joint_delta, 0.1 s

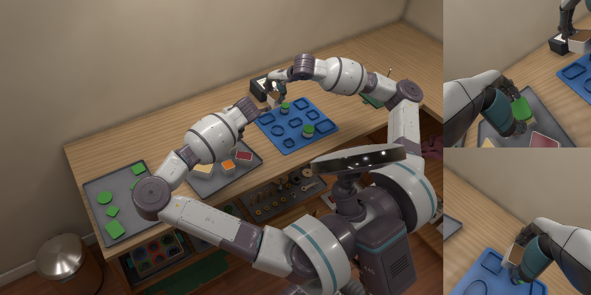R joints 126 55 -71 112 66 -86 54, 771 -230 144, 0 0 -100, 100 0 0, 48, tips 21 24 153, 33 92 155, 8 92 154. L joints 138 40 -86 119 68 -87 76, 705 41 131, -1 0 -100, -100 5 1, 56, tips 21 -19 153, 34 -95 155, 9 -95 154. Torso joints 275. Base. Camera -148 640 1248, 55 -35 -76, -55 -84 -1

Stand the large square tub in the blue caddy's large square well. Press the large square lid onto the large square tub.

R494550508497514517462485t503536490i498480495m499482494 L500431498465491488531485t501495500i500503500m500501500 B500500500
